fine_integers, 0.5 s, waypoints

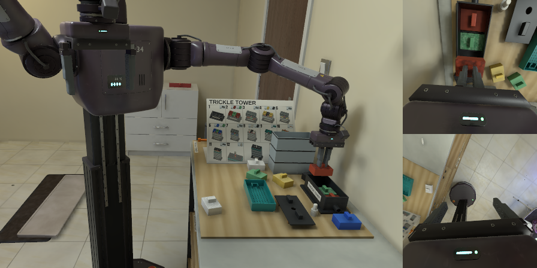R 409 -173 463, 0 0 -100, 0 -100 0, 110. L 484 606 128, 0 0 -100, -55 -84 0, 11. Base. Camera 1012 -377 584, -75 58 -34, 60 80 5
40899,-17263,46260,31398,-4,-24,11000,48434,60607,12830,30072,-8968,34,1120,0,0,0

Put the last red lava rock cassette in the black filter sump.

40842,-17325,46245,31414,-4,-12,11000,48368,60679,12199,30111,-8960,41,20,-23,-2,1
